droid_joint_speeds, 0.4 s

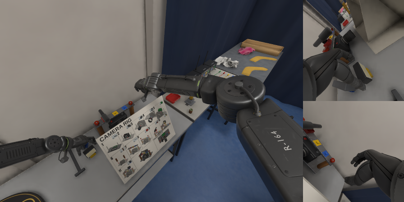R joints 93 0 -115 60 67 -25 26, 661 124 1104, 36 0 -93, 55 81 21, 40, tips 13 13 105, 20 66 105, 5 66 106, -8 34 56, -18 33 50. L joints 32 79 -77 93 114 -13 -51, 401 403 884, 0 0 -100, -83 55 0, 76, tips 12 5 105, 20 -84 106, 6 -84 105, -8 -34 56, -18 -33 49. Torso joints 880. Base. Camera 136 12 1553, 71 8 -70, 11 -99 0

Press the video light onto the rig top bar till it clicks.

[0.00, 0.00, 0.00, 0.00, 0.00, 0.00, 0.00, 0.50, 0.000, 0.000, 0.000, 0.000, 0.000, 0.000, 0.000, 0.000, 0.000, 0.000, 0.000, 0.000, 0.000, 0.000, 0.000, -0.15, -0.13, 0.12, -0.17, 0.17, 0.00, -0.24, 0.19, 0.001, -0.010, -0.001, 0.000, 0.007, 0.000, 0.000, 0.010, 0.001, 0.000, 0.000, 0.000, 0.000, 0.000, 0.000, 0.000, 0.000, 0.000, 0.000]
